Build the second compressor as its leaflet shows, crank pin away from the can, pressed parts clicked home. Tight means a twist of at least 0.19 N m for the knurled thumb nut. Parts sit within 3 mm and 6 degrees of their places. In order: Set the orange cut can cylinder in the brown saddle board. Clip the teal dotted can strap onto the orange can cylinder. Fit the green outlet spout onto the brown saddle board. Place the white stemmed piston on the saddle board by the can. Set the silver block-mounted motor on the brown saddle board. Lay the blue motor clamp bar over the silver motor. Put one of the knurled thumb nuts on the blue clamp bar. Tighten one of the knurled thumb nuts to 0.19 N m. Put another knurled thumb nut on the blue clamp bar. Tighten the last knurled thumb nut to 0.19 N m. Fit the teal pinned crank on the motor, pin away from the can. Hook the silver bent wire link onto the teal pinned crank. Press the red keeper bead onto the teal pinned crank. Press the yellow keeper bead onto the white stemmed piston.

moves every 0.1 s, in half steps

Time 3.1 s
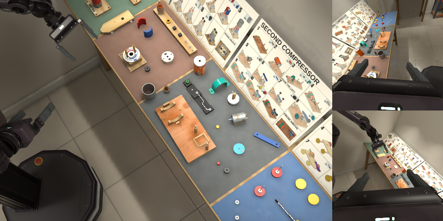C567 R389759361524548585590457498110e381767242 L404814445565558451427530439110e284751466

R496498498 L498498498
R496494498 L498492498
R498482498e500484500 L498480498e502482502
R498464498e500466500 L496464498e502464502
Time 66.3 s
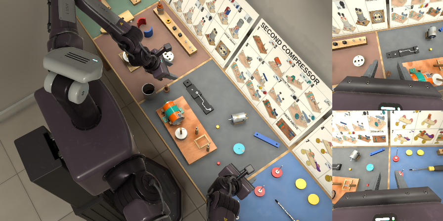C567 R550839330550576542564500423040e504753232 L484847440553583518531501405055e394749467

L490496565504496480500e393544469
L492496545504496486500
L497496522
hold
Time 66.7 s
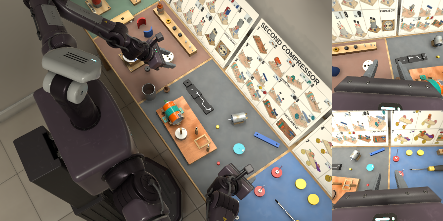C567 R550839330550576541564500423040e504753232 L483846451560577521533500406055e378755462

hold
hold
hold
hold
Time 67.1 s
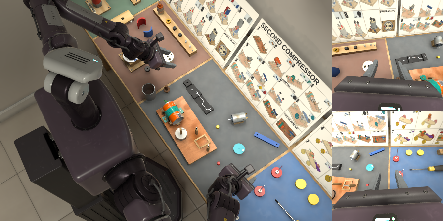C567 R550840330550576542564500423040e504753232 L483846451560577521533500406055e378755462

L498500498
R498498498 L500500496
hold
hold
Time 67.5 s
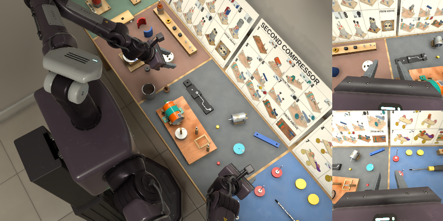C567 R550839330550576541564500423040e504752232 L483846450560577521533500406055e378755462

L496498500
hold
R492502503500496500500
R480510512498492502500
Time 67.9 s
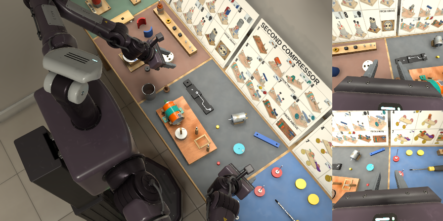C567 R550840331549576542565500424040e504753232 L483846450560577521533500406055e378755462

R463520526498484502500
R443528541498472502500
R421530553500462504500
R406526563500456502500
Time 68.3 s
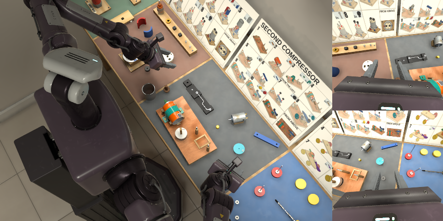C567 R538845339538578550579501439040e508758234 L483846450560577521533500406055e378755462

R397518568502454500500
R395512570504452500500
R395508570506450501500e526546531
R395508570508450499500
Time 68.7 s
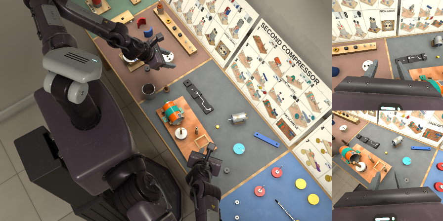C567 R515849355517577562596502471040e512769240 L483846450560577521533500406055e378755462

R401506567508454497500
R408508559510458497500
R426506545510466497500
R448502530506478499500
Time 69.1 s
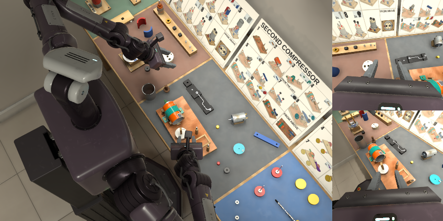C567 R495851369498572570600500503040e516780248 L483846450560577521533500406055e378755462

R470500516504488500500
hold
hold
R500498498500500500500
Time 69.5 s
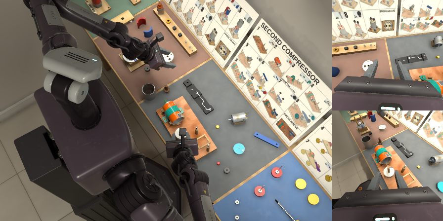C567 R491851371494571571600500508040e517783250 L483846450560577521533500406055e378755462

R500498498
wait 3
R500500498
hold
R500500498
hold
hold
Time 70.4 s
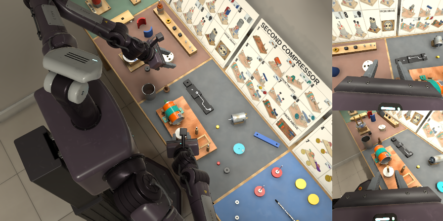C567 R492851371494571570600500509040e517782250 L483846450560577521533500406055e378755462

hold
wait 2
R498508504
R498518514
R497530524
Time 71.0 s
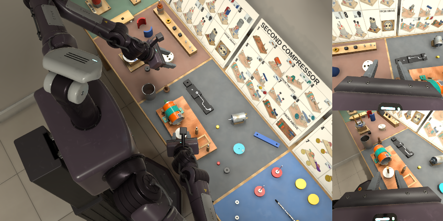C567 R492854373494571571600500509040e517784252 L483846450560577521533500406055e378755462

R496540530
R497542528
R497536522
R498530514
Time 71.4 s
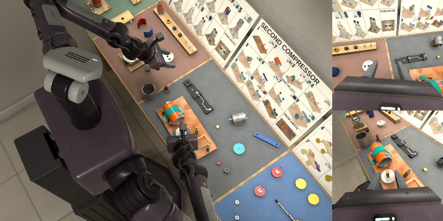C567 R491862379494571570600500509040e517792259 L483846450560577521533500406055e378755462

R497522508
R498514504
R500510502
hold
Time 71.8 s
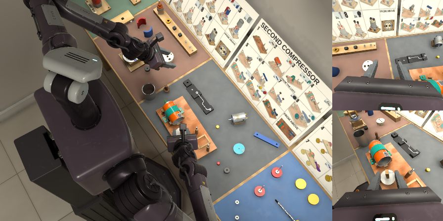C567 R491866381494571570600500509040e517795261 L483846450560577521533500406055e378755462

hold
R498498498500498500460
hold
hold
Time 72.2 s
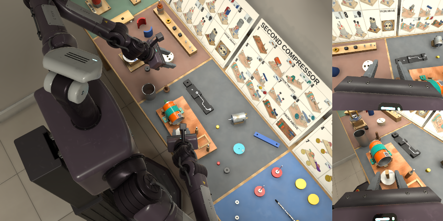C567 R491866381493571570600500509040e517795261 L483846450560577521533500406055e378755462

hold
hold
hold
hold
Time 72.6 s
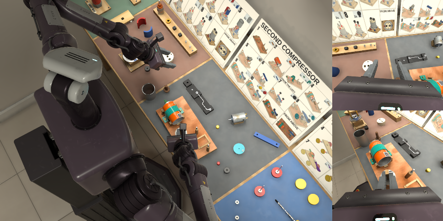C567 R491866381493571570600500509008e517795261 L483846450560577521533500406055e378755462

hold
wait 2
R498492498
R498482498500502502500
R500466498499510510500
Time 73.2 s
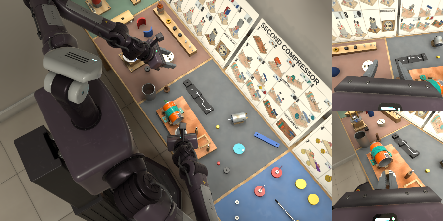C567 R491864381493571570600501509007e517794261 L483846450560577521533500406055e378755462

R502452498498518520500
R502440498496528534500
R500434498494540548500
R500444496491548559500e512480499
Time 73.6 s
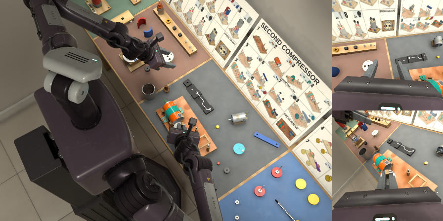C567 R491850381490571570593531482007e519790259 L483846450560577521533500406055e378755462

R502458496488552563500
R504474498486554565500
R502488498486554565500
R502496498484554565500
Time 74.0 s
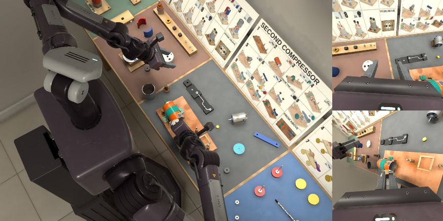C567 R492845381482572568553565445007e520789259 L483846450560577521533500406055e378755462

R502498498482556564500
R502500498480556562500
R502500498480554562500
R502498498478554562500
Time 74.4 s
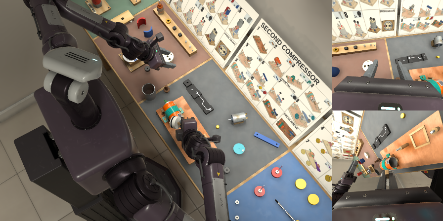C567 R493845381476571566491566425007e519791260 L483846450560577521533500406055e378755462

R502498496476554562500
R502500496474554561500
R502500496474554561500
R502502498475552557500
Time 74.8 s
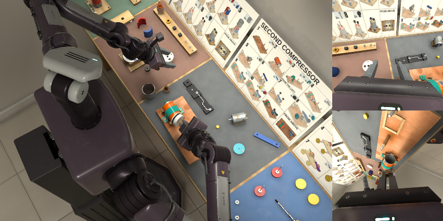C567 R494845381469571563436534431007e519793262 L483846450560577521533500406055e378755462

R502512498473548553500e501508510
R500534498479538544500
R500554498484528530500
R500572498492516517500
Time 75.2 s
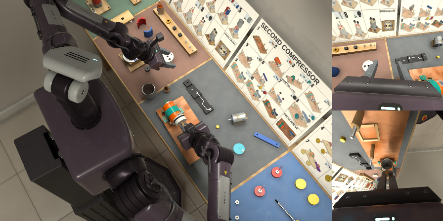C567 R494853381465571561415503447007e517796264 L483846450560577521533500406055e378755462

R500580496497506506500
R498564498
R500542498
R500520498
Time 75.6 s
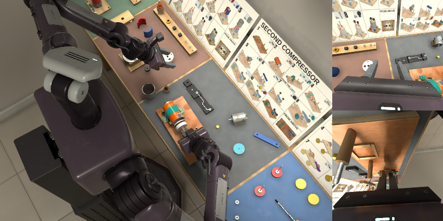C567 R494868381464570561414500449007e514801265 L483846450560577521533500406055e378755462

hold
R498500496
R498498496500502500500
hold
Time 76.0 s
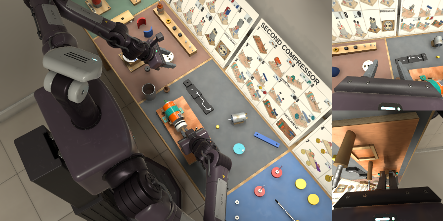C567 R494868380465571562413500450007e514801265 L483846450560577521533500406055e378755462

R500498498500500500500
hold
hold
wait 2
R498502504
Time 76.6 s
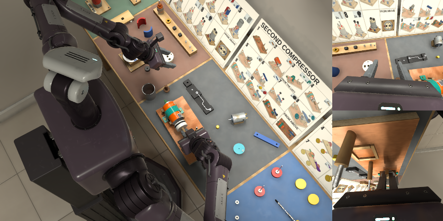C567 R494868380465571561414500450007e514801265 L483846450560577521533500406055e378755462

R495504509
R495504509
R495502507
R496500503
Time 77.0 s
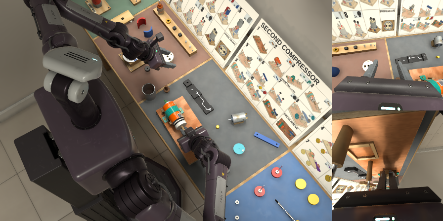C567 R494869383465571561414500450007e514802267 L483846450560577521533500406055e378755462

hold
hold
R496498502
R493500505
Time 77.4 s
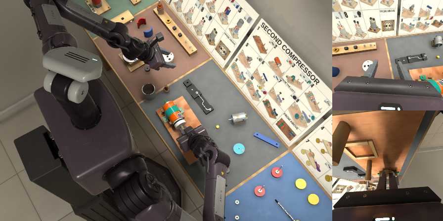C567 R493869384465571561414500450007e513803268 L483846450560577521533500406055e378755462

R493500511
R490498517498498500500
R486498518
R488500517
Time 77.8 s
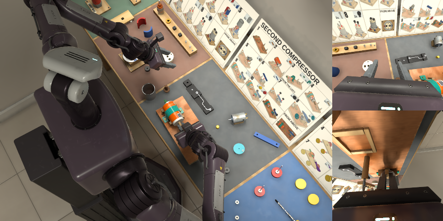C567 R491869388464571560414500449007e514804272 L483846450560577521533500406055e378755462

R490498513
R493498507
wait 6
R500498498500500500513
hold
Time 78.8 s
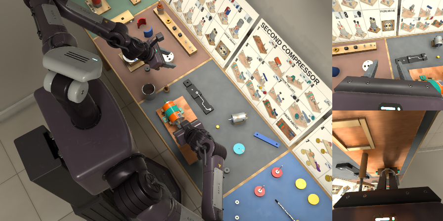C567 R490869389464571560414500449007e514806274 L483846450560577521533500406055e378755462

hold
R498500498
hold
hold
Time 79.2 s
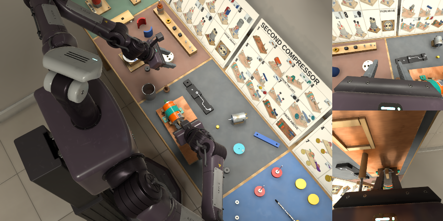C567 R490869389464571560414500449020e514806274 L483846450560577521533500406055e378755462

hold
hold
R503494494 L510500487e521498509
R505486489 L523504473500502498500e546498518
R510472483 L544508455500504500500e577502526
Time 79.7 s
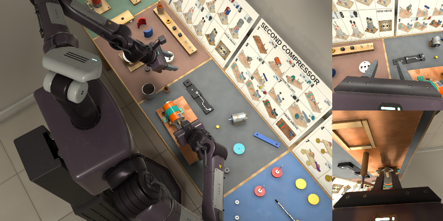C567 R490867388464571560414500449020e514805273 L487847447561577521533500405055e382755464

R515460476502500500535 L562510441500504500500e601512530
R524446467503496494500 L574514424500504500500e618528522
R531434459504492484500 L581514417500506500500
R542432453508484467500 L581516413500506500500
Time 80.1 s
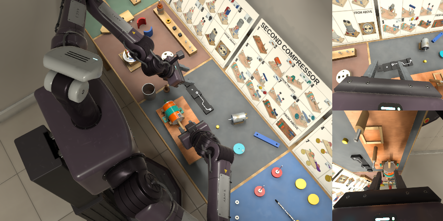C567 R497854381468573561417509445043e517798265 L504851430561577518529500404055e408760469

R551440446510476453500 L583516417500506500500
R560458441507468442500 L583514415500506500500
R566474440506464434500 L581514417500506500500
R568490438502462432500 L583516417500506500500e611532451
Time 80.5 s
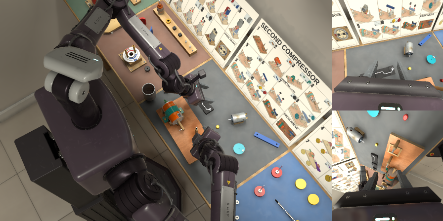C567 R509846369486579560441541431055e518784253 L521854414562577516525500403055e435768463

R570498436498460431500 L580516419500506498500
R570500434494458431500 L574514424500506498500
R570500434488458430500 L562512435500506500500
R568500436484458432500 L544506453
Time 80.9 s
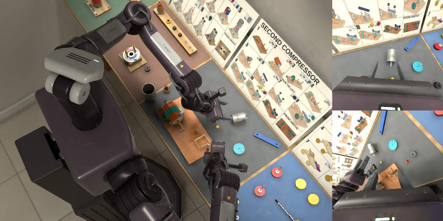C567 R528846353514582555500555417055e514772242 L539858396563577513521500402055e454774450

R568498436480458435500 L525504473500502500500
R568498436473458436500 L511502489
R568498438471458438500 L500500498
R564498441471462444500
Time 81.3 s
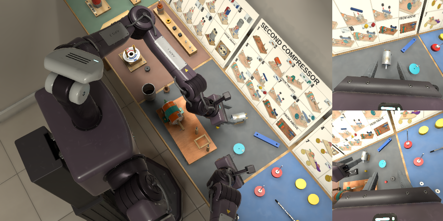C567 R544846339537580547548526416055e509762236 L542859394563577513520500402055e458776447

R555496448472468450500
R539498460476478463500
R523498475485486478500
R509498489491492489500
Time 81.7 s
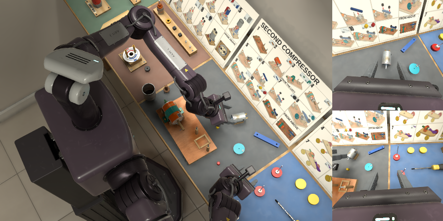C567 R552846331549577541564501423055e507757234 L542859394563577513520500402055e458776447

hold
hold
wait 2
R496498502 L498498502
R494498503
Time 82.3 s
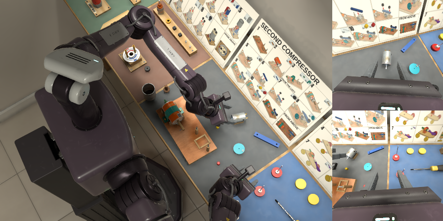C567 R552846331549577541564500423055e507757233 L542859394563577513520500402055e458776447

hold
hold
hold
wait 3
L504506502
